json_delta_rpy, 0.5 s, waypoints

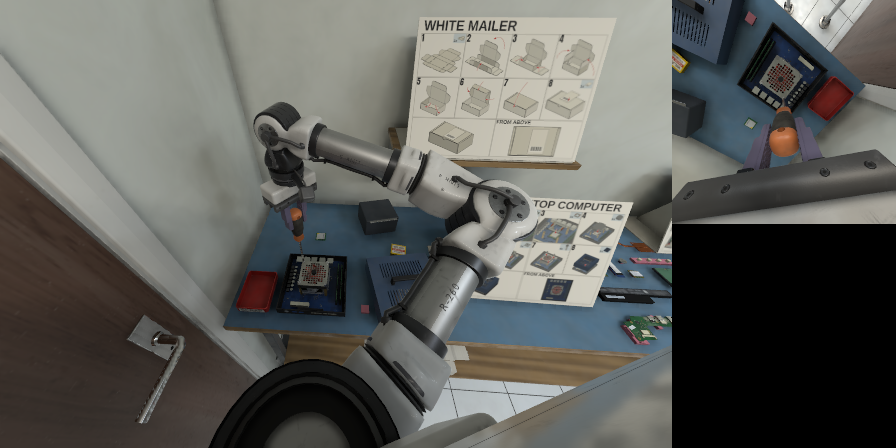R 651 -41 244, 0 -1 -100, -49 87 -1, 31. Base. Head -16 45. Camera 247 -23 622, 68 -20 -71, -28 -96 0

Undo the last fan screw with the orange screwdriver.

{"arm": {"position": {"x": 0.7, "y": 1.0, "z": 6.2}, "rotation": {"roll": 0.0, "pitch": 0.0, "yaw": -33.5}, "grip": 0.20}, "head": {"pan": 0.1, "tilt": 0.0}}
